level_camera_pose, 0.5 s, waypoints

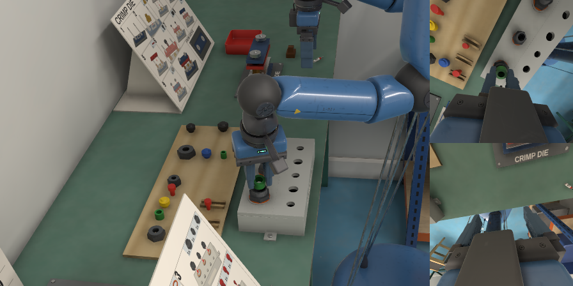R 175 727 1461, 0 100 0, 21 0 98, 94. L 22 765 1009, -3 97 23, 99 0 15, 25. Base. Camera 857, -5 55 83, 100 8 0
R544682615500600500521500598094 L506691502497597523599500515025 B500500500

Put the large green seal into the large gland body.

L505693502497597523599500515000
